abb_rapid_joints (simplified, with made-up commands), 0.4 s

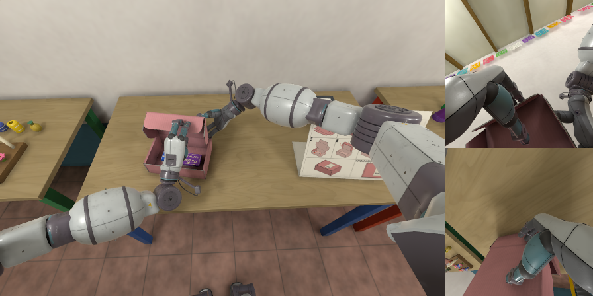R joints 67 36 -81 76 119 -55 91, 686 4 902, -22 97 -6, 12 -4 -99, 99, tips 21 -2 153, 30 117 155, 5 118 154. L joints 45 44 -86 108 -92 -72 125, 598 45 1006, 95 -29 -9, -9 3 -100, 58, tips 13 13 151, 30 -66 155, 5 -66 154. Torso joints 561. Base. Head -9 54. Camera 110 -12 1531, 58 -9 -81, -16 -99 0
T_ROB_R: MoveAbsJ [66.9,35.9,-81.3,75.6,119.1,-54.7,91.1], v10, fine, tool0;
T_ROB_R: g_MoveTo 99.3;
T_ROB_R: Set_thumb [21.4,-1.8,153.4];
T_ROB_R: Set_index [30.1,117.5,154.9];
T_ROB_R: Set_middle [5.3,118.3,154.3];
T_ROB_L: MoveAbsJ [44.8,43.5,-86.4,108.3,-92.0,-72.3,125.2], v10, fine, tool0;
T_ROB_L: g_MoveTo 57.9;
T_ROB_L: Set_thumb [12.5,12.7,150.8];
T_ROB_L: Set_index [30.1,-65.7,155.4];
T_ROB_L: Set_middle [5.4,-65.6,153.6];
Set_torso [561.0];
Set_base [0.0,0.0,0.0];
Set_head [-9.3,54.2];

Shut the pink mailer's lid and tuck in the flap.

T_ROB_R: MoveAbsJ [67.6,39.2,-83.6,83.8,109.7,-45.4,94.0], v100, fine, tool0;
T_ROB_R: g_MoveTo 99.1;
T_ROB_R: Set_thumb [21.3,-1.7,153.4];
T_ROB_R: Set_index [30.1,117.7,154.9];
T_ROB_R: Set_middle [4.6,118.1,154.8];
T_ROB_L: MoveAbsJ [44.0,46.0,-85.8,113.9,-83.0,-67.5,119.1], v60, fine, tool0;
T_ROB_L: g_MoveTo 55.0;
T_ROB_L: Set_thumb [12.5,12.3,151.3];
T_ROB_L: Set_index [29.9,-62.8,154.5];
T_ROB_L: Set_middle [5.1,-63.7,152.5];
Set_base [-0.1,0.0,0.0];
